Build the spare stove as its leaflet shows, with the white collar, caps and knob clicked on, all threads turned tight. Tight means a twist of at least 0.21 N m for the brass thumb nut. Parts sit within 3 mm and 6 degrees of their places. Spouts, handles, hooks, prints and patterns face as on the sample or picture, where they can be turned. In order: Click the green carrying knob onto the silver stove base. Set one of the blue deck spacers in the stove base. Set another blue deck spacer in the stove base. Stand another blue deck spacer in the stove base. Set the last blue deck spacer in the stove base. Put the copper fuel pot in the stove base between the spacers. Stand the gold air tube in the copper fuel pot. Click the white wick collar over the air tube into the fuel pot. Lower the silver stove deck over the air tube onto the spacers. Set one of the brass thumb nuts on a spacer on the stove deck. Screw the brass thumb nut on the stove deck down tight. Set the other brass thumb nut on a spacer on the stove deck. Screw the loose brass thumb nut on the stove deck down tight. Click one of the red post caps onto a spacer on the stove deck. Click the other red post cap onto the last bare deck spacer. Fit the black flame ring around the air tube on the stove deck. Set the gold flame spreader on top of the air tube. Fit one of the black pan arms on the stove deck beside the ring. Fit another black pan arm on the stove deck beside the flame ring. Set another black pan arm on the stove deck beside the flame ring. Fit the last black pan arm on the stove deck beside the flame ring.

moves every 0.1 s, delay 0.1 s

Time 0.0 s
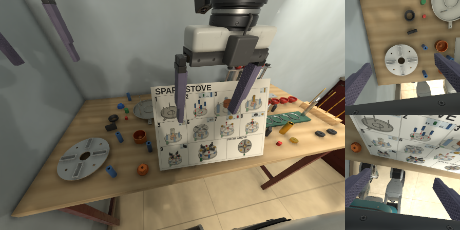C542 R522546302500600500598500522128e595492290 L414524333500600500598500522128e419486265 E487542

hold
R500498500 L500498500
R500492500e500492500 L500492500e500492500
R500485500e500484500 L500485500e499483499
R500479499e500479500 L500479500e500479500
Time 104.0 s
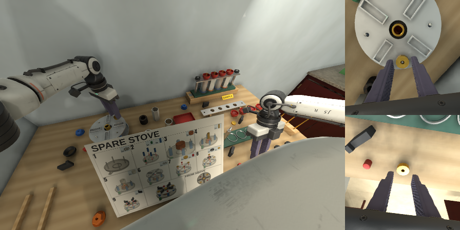C548 R595625298512591461595500530037e632537270 L426614348501600500412501547036e422534274 E476549

L499508500
L500504500
hold
hold
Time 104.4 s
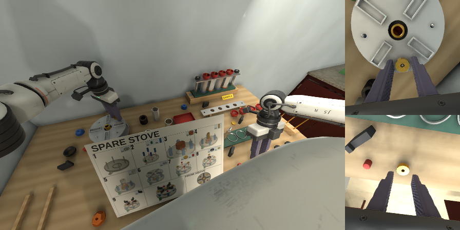C548 R595625298512591461595500530037e632538270 L425616348501600500412500547036e423535274 E476549

L500500500500500500464
hold
hold
hold
hold
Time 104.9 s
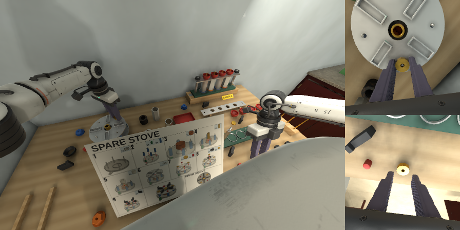C548 R595625298512591461595500530037e632538270 L425616348501600500412500547027e423535274 E476549

hold
L500500500500523500500
L500500500500545500500
L500500500500552500500e500498499
L500500500500552500500
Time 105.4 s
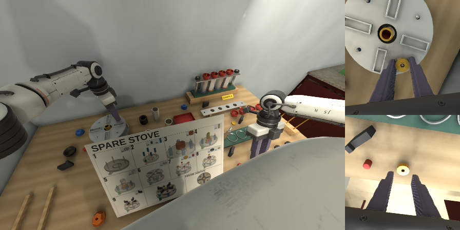C548 R595625298512591461595500530037e632538270 L426616348501600500448500585027e423535274 E476549

L500500500500552500500
L499500500501553500500
L499500500501553500500
L499500500500552500500
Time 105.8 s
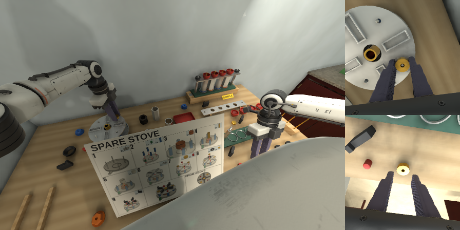C549 R595625298512591461595500530037e632538270 L425616348500600500525500597027e422536274 E476549

L500500501500552500500e502498499
Re500496501 L500500501501553500500
L500500501501553500500
L500500501501553500500
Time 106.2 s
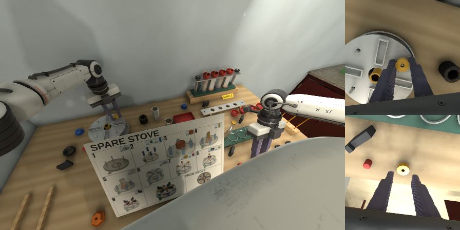C548 R595625298512591461595500530037e632537270 L425617348500600500587500549027e423536274 E476549

L500500501501553500500
L500500501500553500500
L500500501500552500500
L500500501501552500500
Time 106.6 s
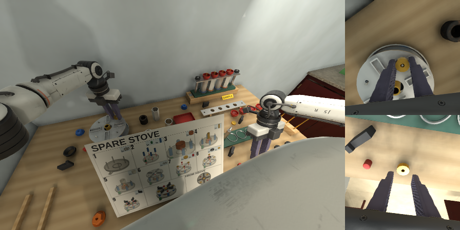C548 R595625298512591461595500530037e632537270 L425616348500600500596500471027e423537274 E476549

L500500501501553500500
L500500501500553500500
L500500501500553500500e501498499
L500500501500553500500
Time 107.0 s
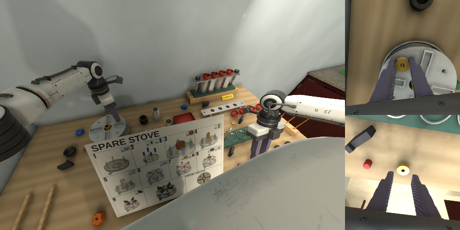C548 R595625298512591461595500530037e632537270 L425617348500600500545500411027e422537274 E476549

L500500500500552500500
L500500500500552500500
L500500500500553500500
L501500500500553500500
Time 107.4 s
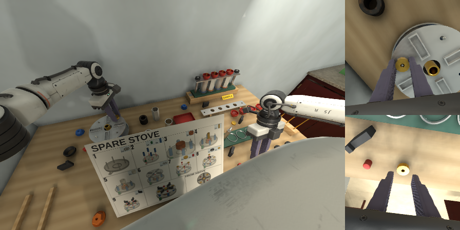C548 R595625298512591461595500530037e632537270 L425617348500600500467500406027e422538273 E476549

L500500500500553500500e500497500
L500500500500553499500
L500500500500553500500
L500500500500549500510
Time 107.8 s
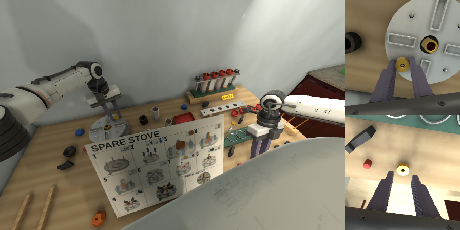C548 R595625298512591461595500530037e632537270 L425617348500600500409500458027e422538273 E476549

L500500500500532500509
L500500500500514500500
hold
hold
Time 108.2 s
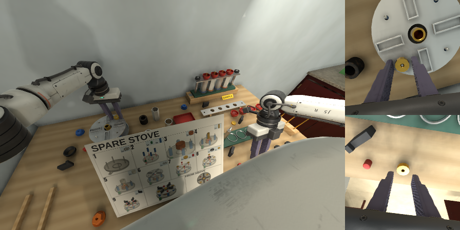C548 R595625298512591461595500530037e632537270 L425617348500600500401500488036e422538273 E476549

hold
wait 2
L500500500500477500500
L500500500500455500500
L500500500500448500500e500498500
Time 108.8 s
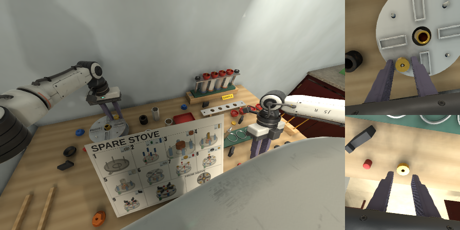C548 R595625298512591461595500530037e632537270 L425617348500600500411500455036e422539273 E476549

L500500500500447500500
L500499500500446500500
L500500500500446500500
L500500500500447500500e500497500
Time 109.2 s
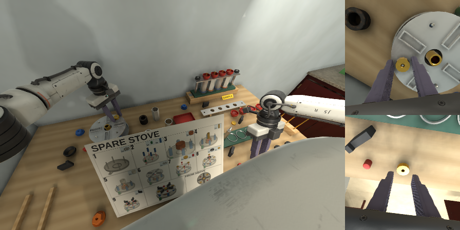C548 R595625298512591461595500530037e632537270 L425616348500600500472500404036e422538273 E476549

L500500500500447500500
L500499500500446500500
L500500499500446500500
L500500499500447500500e500497502
